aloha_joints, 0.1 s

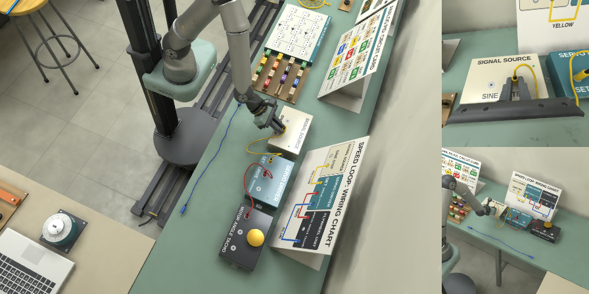R joints -5 28 -26 134 144 38 -152, 554 -110 74, 78 0 -63, 0 -100 0, 13. Torso joints 481. Camera 601 -794 1198, -19 41 -90, 91 42 0
[-0.091, 0.486, -0.451, 2.342, 2.510, 0.666, -2.653, 0.11, 0.481]

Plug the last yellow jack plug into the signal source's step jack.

[-0.091, 0.505, -0.449, 2.336, 2.513, 0.665, -2.651, 0.00, 0.480]
